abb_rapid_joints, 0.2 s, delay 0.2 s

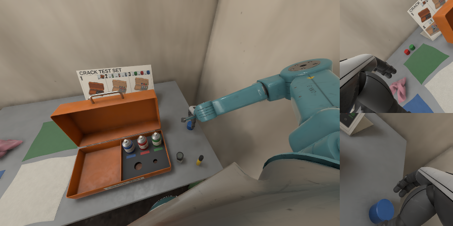R joints 92 63 -124 123 -154 69 -70, 427 -319 886, 0 0 -100, 91 -42 0, 66, tips 15 6 125, 21 87 125, 4 88 125. L joints 59 85 -21 76 94 -88 -24, 426 583 1193, 0 0 -100, -97 26 0, 96, tips 15 12 123, 21 -106 124, 4 -106 125. Torso joints 352. Base. Head -26 49. Camera 123 -34 1406, 60 -29 -75, -43 -90 0
T_ROB_R: MoveAbsJ [92.1,62.8,-123.9,123.4,-153.7,68.6,-70.0], vmax, fine, tool0;
T_ROB_R: g_MoveTo 66.1;
T_ROB_R: Set_thumb [15.3,6.3,124.6];
T_ROB_R: Set_index [20.9,87.1,125.3];
T_ROB_R: Set_middle [3.5,87.6,125.3];
T_ROB_L: MoveAbsJ [59.2,84.5,-21.1,76.3,94.3,-87.6,-24.4], vmax, fine, tool0;
T_ROB_L: g_MoveTo 96.0;
T_ROB_L: Set_thumb [15.2,12.0,123.1];
T_ROB_L: Set_index [21.2,-105.7,124.2];
T_ROB_L: Set_middle [4.1,-106.2,125.3];
Set_torso [352.4];
Set_base [0.0,0.0,0.0];
Set_head [-25.8,48.6];

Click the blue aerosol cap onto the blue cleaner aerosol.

T_ROB_R: MoveAbsJ [91.1,62.3,-124.0,122.7,-154.7,68.1,-69.2], vmax, fine, tool0;
T_ROB_R: g_MoveTo 66.5;
T_ROB_R: Set_index [20.9,87.3,125.3];
T_ROB_R: Set_middle [3.6,87.8,125.3];
Set_base [-0.1,-0.1,0.0];
